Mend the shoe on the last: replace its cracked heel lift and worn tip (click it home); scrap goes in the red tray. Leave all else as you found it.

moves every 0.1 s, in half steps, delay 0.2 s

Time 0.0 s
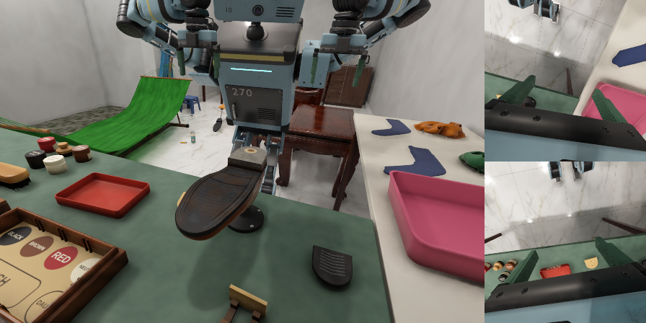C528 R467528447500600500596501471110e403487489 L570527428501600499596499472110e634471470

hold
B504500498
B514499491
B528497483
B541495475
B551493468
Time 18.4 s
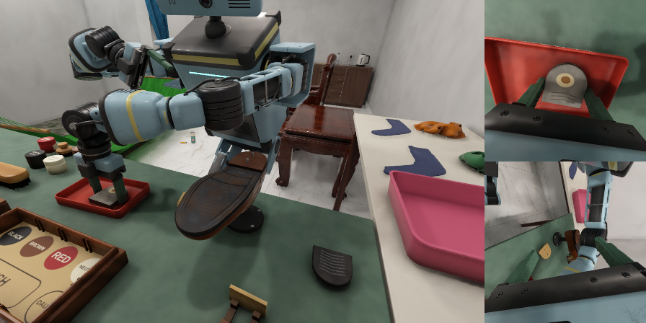C528 R447532417581550469547413483110e351528488 L414597376500600500594500465075e491533377

L501504498
L501502498500500500518
hold
hold
hold
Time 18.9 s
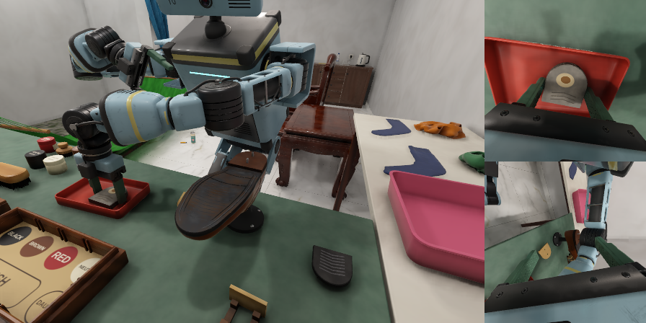C528 R447533417581550469547413483110e351528488 L414597376500600500594500465075e491533377

L500494500
L500480500
L500464500
L507454499
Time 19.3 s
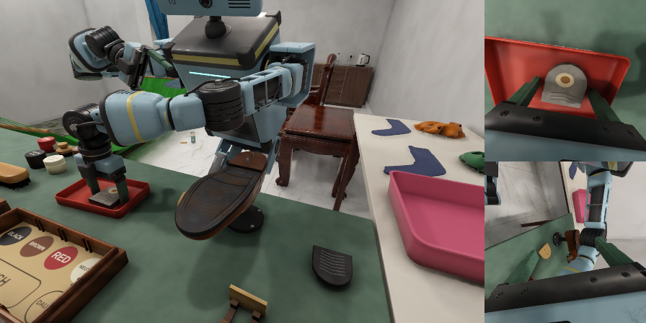C528 R447533417581550469547413483110e351528488 L414597376500600500594500465092e491533377

L521452500501498498500e516468484
L549458495501494498500e546468466
L576468492500492500500e570476452
L593476490500490500500e588484449
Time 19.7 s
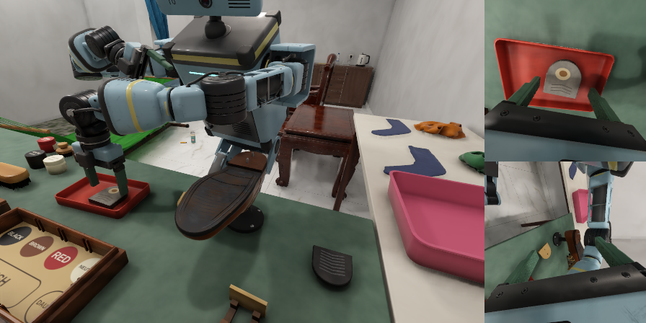C528 R447532417581550469547413483110e351528488 L416589376500600500594500465092e493528375

L602480490501490498500e597486453
L606484491501490498500e600490460
L606490491501490498500e598492468
L606500491501490498500e599498475
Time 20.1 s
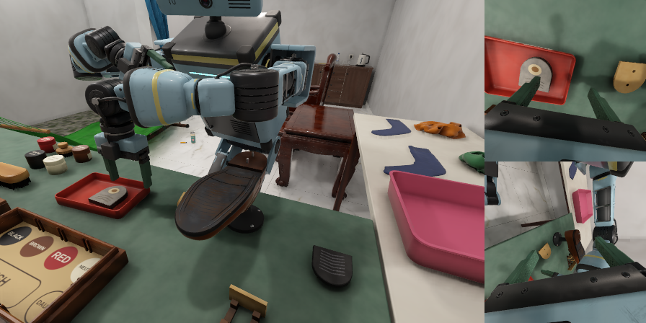C528 R447532417581550469547413483110e351528488 L437582374500600500596500472092e516523363

L604504490503490499500e599500482
L599514491503490499500
L589524492500492500500
L562532496500494500500
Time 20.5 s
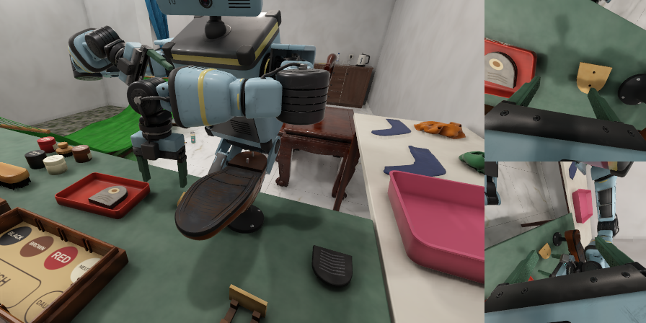C528 R447532417581550469547413483110e351528488 L457582372500600500598500478092e533523360

L534530496501496498500
L513520498
hold
hold
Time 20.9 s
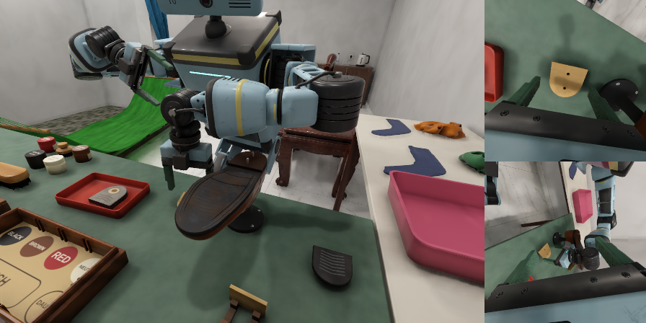C528 R447533417581550469547413483110e351528488 L471587371500600500599500483092e547526360

hold
L500516500
L500530500497498501500
L500536500
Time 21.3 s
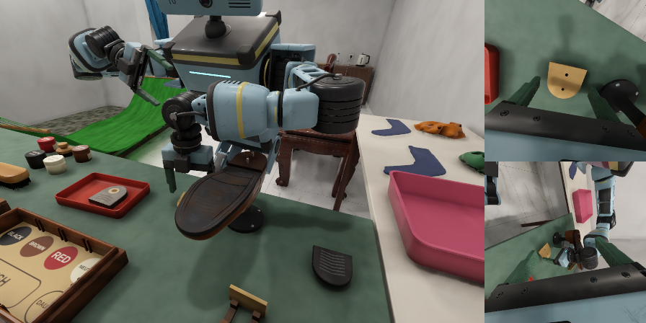C528 R447533417581550469547413483110e351528488 L471589371500600501599500483092e547526360

L501530498
L500518500
hold
L500500500
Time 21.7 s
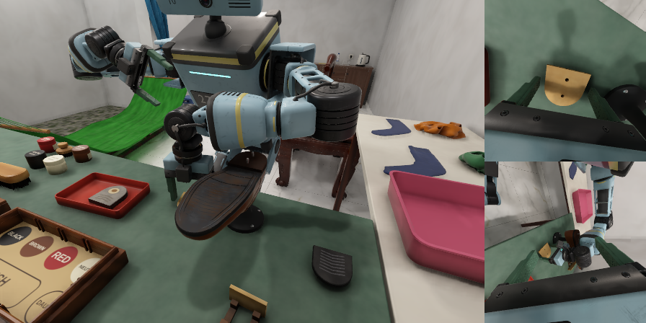C528 R447533417581550469547413483110e351528488 L471595371500600500599500484092e547530360

L500500500500500500460
L500500500500500500460
L500500500500500500460
L500500500500500500460
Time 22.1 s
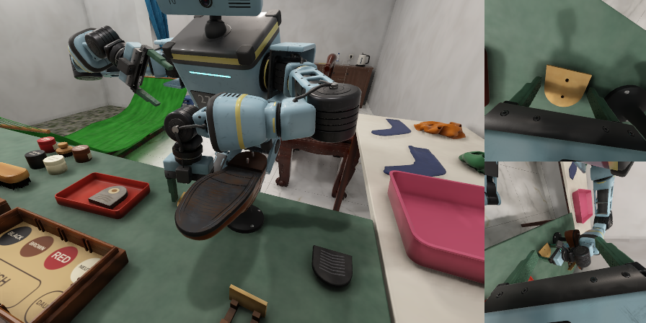C528 R447533417581550469547413483110e351528488 L471596371500600499599500484081e547530360

L500500500500500500490
L500500500500500500490
L500500500500500500490
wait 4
L500486500500502500500
L500474500500506500500e498480499
L500470500500516500500
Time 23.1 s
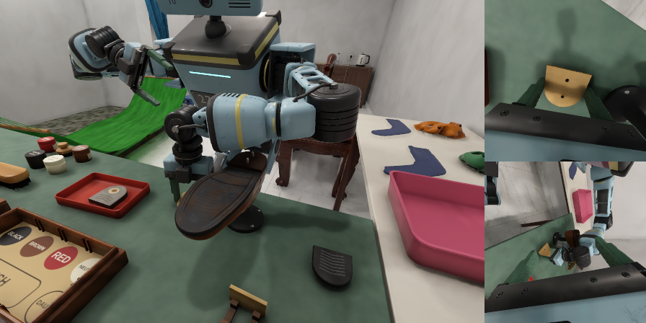C528 R447533417581550469547413483110e351528488 L471595371500600500599500484074e547530360

L500474500502526501500
L500472500502534501500
L501470498500538500500
L500470500500538500500
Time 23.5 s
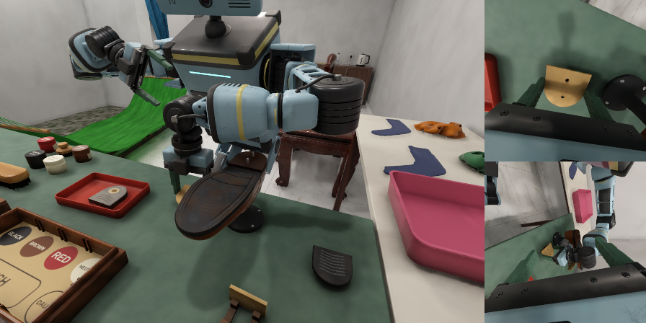C528 R447533417581550469547413483110e351528488 L471589371500600500595500470074e547526360

L500470500500538500500
L500470500500538500500
L501470498501538498500
L501470498502538501500e502480501
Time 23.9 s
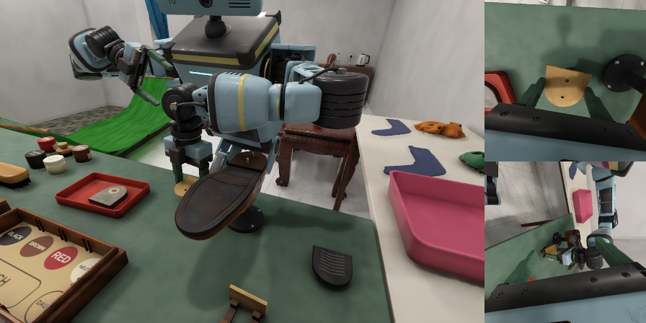C528 R447533417581550469547413483110e351528488 L471583371500600500583500444074e548524360

L502470501502538501500
L504470500500538500500
L504470500500538500500
L503470499500538500500
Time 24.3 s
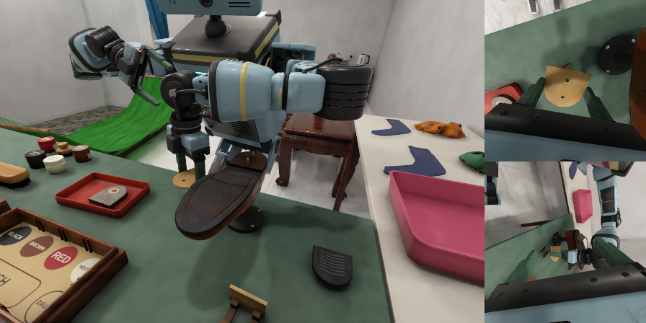C528 R447533417581550469547413483110e352527488 L472577371500600500564500423074e548520360

L503470499500538500500
L504470500500538500500
L504470500502538501500
L504470500502538501500e503482502
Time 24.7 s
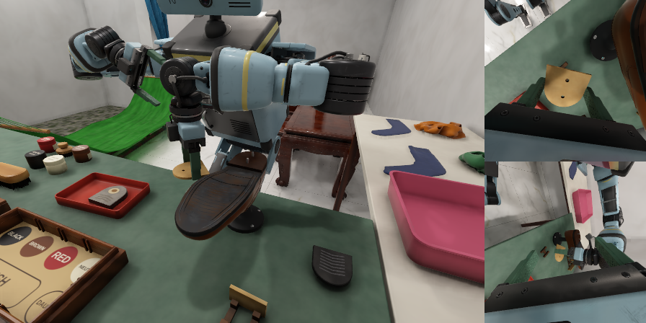C528 R447533417581550469547413483110e352527488 L473570371500600500539500408074e549518360

L505472498500538500500
L507470499500538500500
L509470500500538500500
L509472500500538500500
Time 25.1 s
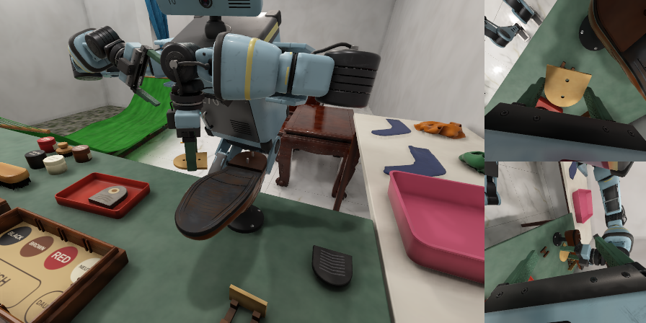C528 R447533417581550469547413483110e351528488 L474564371500600500512500401074e550515360

L509472500500538500500
L510472499500538500500
L512472500502538501500
L513474501502538501500
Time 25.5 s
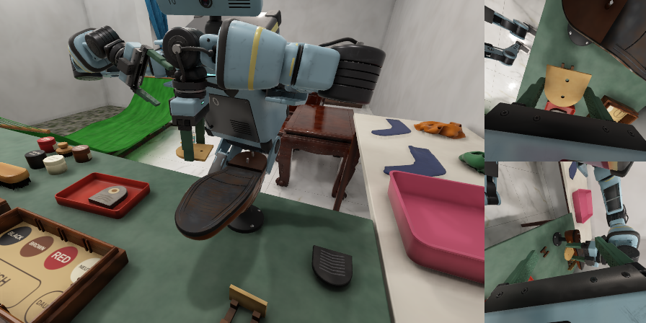C528 R447533417581550469547413483110e351528488 L476557371500600500480500402074e552512361

L513474501500538500500e510488503
L514474499500538500500e511484504
L516474500500538500500
L519478499500538500500
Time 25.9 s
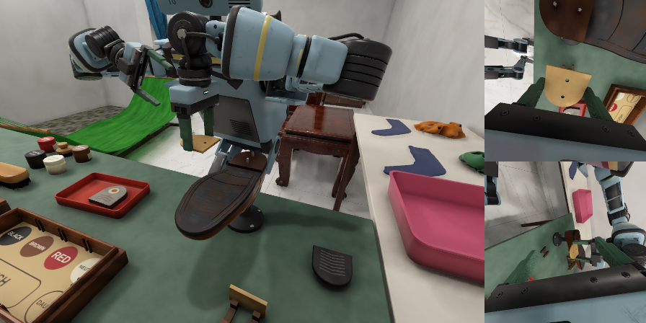C528 R447532417581550469547413483110e351528488 L479552371500600500456500410074e554511361

L521480500500538500500
L523482499502538501500
L525482500502538501500
L528486499500538500500
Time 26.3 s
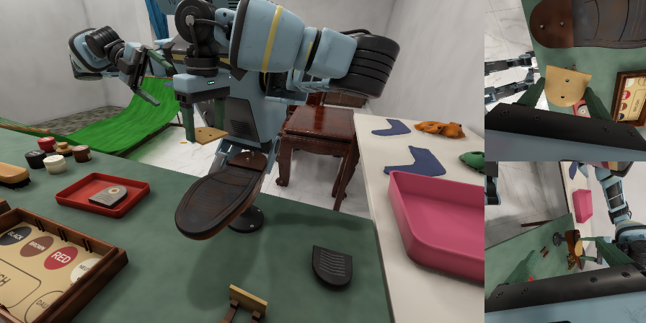C528 R447533417581550469547413483110e351528488 L484547371500600501430501429074e558510362

L528490499500538500500
L528494499500538500500
L530498500500538500500e528502507
L530500500500538500500e530502508
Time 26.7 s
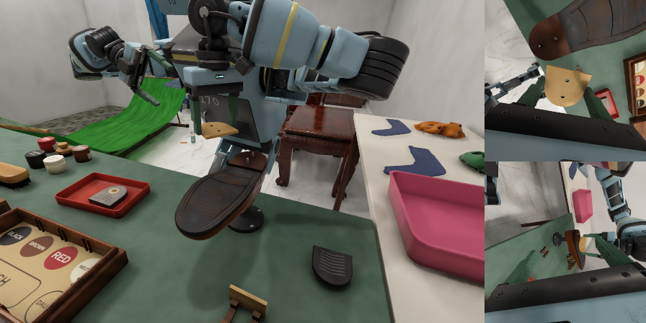C528 R447533417581550469547413483110e351528488 L489544371500600501414500448074e562510363

L529502498502538501500e530506508
L529506498502538501500
L528508499500538500500
L527514501500538500500
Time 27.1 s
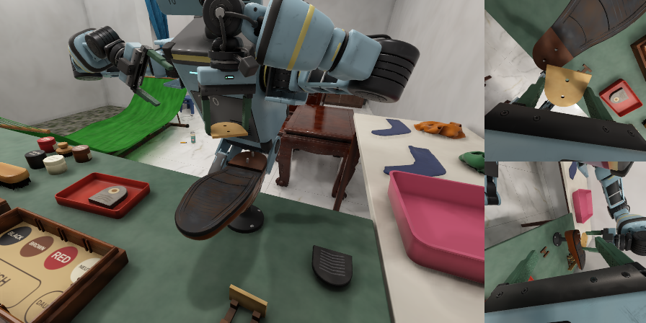C528 R447532417581550469547413483110e351527488 L496545371500600501402500478074e569512365

L527514501500538500500
L526516499500540500500
L523516499500538500500
L521518500502536501500
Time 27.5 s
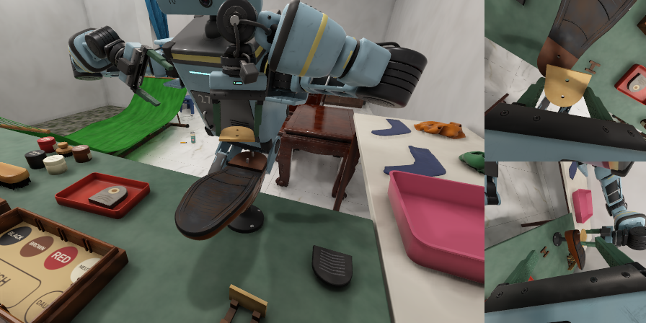C528 R447533417581550469547413483110e351528488 L501547371501600500400501503074e574514366

L518518501501534503500
L513518501499528502500
L507512499500518500500
L503506499500508500500
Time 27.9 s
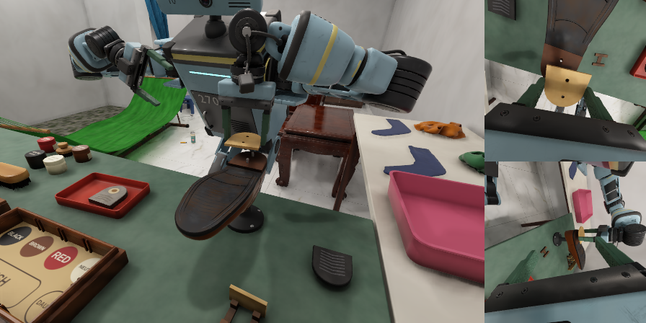C528 R447533417581550469547413483110e351528488 L505551371500600501404500529074e579517368

L500502500500502500500
hold
L500500500
L502500497
L504504484500502500500
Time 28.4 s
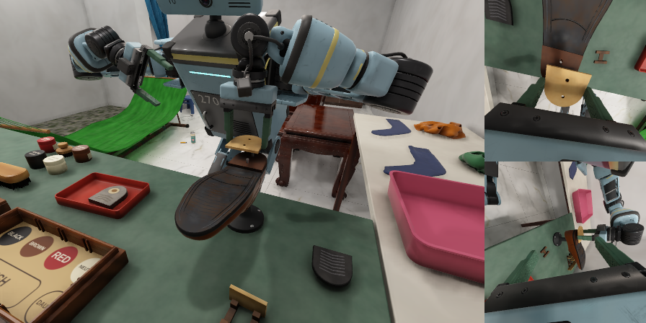C528 R447533417581550469547413483110e351528488 L506553371500600500406500535074e580518369

L508508470e509496505
L508512465e509500505
L508510470
L505506482
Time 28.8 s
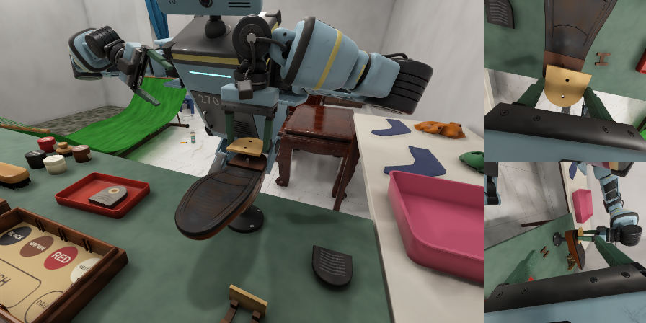C528 R447533417581550469547413483110e351528488 L507554368500600501407500536074e581518369

L502504492
L500506500
L500510500
L500512500
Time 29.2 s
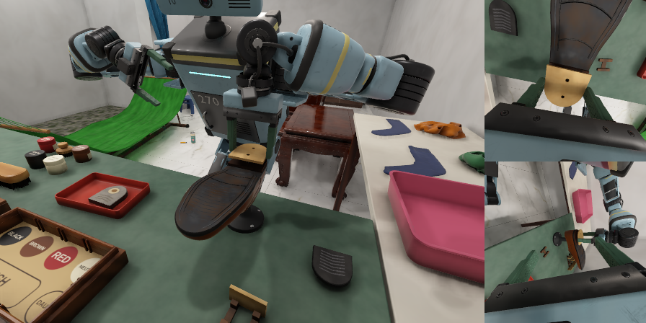C528 R447532417581550469547413483110e351528488 L508555364500600501407500536074e582519370

L500512500
L500512500
L500510500
L500506500
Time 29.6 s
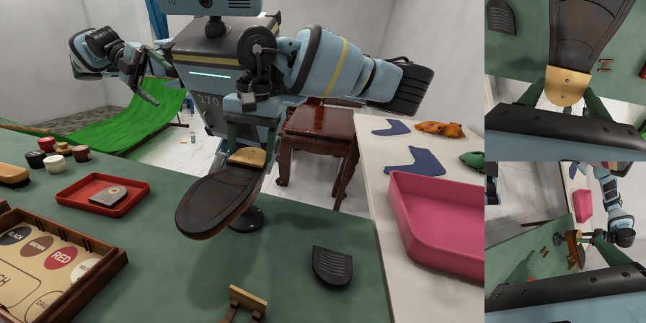C528 R447533417581550469547413483110e351528488 L508557364500600501407500536074e582520370

hold
R500500500
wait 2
L502500501
L502498501500500500519
L500498500
